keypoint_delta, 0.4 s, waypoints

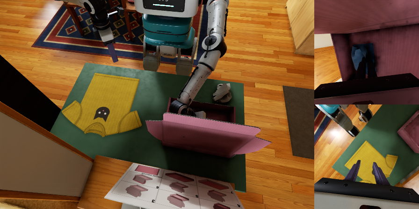R -239 631 626, 0 100 0, 38 0 -93, 48. L 204 874 327, 57 82 -6, -81 57 9, 7. Base. Camera 903, -4 87 49, 100 5 0

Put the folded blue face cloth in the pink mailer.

R500500500 L497498501493505500507495498
